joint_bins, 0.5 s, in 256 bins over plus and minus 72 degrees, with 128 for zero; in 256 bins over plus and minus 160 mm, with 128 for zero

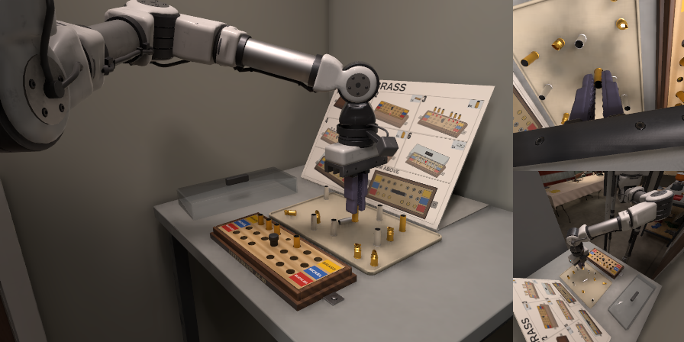R joints -28 101 106 101 83 72 44, 718 -178 77, 1 0 -100, -91 42 -1, 10. Torso joints 665. Base. Camera 73 -390 374, 79 52 -32, 53 -84 -6

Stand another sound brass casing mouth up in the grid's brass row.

111 133 129 164 136 122 109 13 128 128 128 128
